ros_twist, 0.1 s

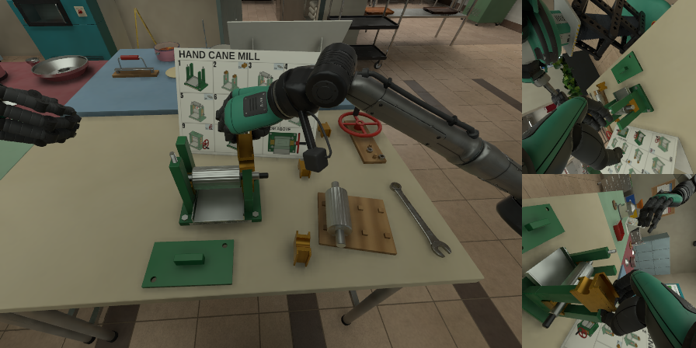R 508 8 1007, 56 5 -83, -2 100 4, 6, tips 16 39 121, 21 57 123, 5 62 125, -13 76 122, -27 78 109. L 468 304 1089, 70 -42 -58, 70 59 40, 46, tips 14 -17 125, 21 -77 126, 3 -77 125, -12 -78 122, -28 -80 109. Base. Head -3 40. Camera 138 -4 1296, 68 -4 -73, -5 -100 1

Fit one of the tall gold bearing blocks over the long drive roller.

right_twist: {linear: {x: -0.002, y: 0.000, z: 0.100}, angular: {x: 0.00, y: 0.00, z: 0.00}}
right_gripper: {position: 0.003}
right_thumb: {thumb_x: 0.000, thumb_y: 0.000, thumb_z: 0.000}
right_index: {index_x: 0.000, index_y: 0.000, index_z: 0.000}
right_middle: {middle_x: 0.000, middle_y: 0.000, middle_z: 0.000}
right_ring: {ring_x: 0.000, ring_y: 0.000, ring_z: 0.000}
right_little: {little_x: 0.000, little_y: 0.000, little_z: 0.000}
left_twist: {linear: {x: 0.000, y: 0.000, z: 0.000}, angular: {x: 0.00, y: 0.00, z: 0.00}}
left_gripper: {position: 0.046}
left_thumb: {thumb_x: 0.000, thumb_y: 0.000, thumb_z: 0.000}
left_index: {index_x: 0.000, index_y: 0.000, index_z: 0.000}
left_middle: {middle_x: 0.000, middle_y: 0.000, middle_z: 0.000}
left_ring: {ring_x: 0.000, ring_y: 0.000, ring_z: 0.000}
left_little: {little_x: 0.000, little_y: 0.000, little_z: 0.000}
cmd_vel: {linear: {x: 0.000, y: 0.000}, angular: {z: 0.00}}
head: {pan: 0.00, tilt: 0.00}
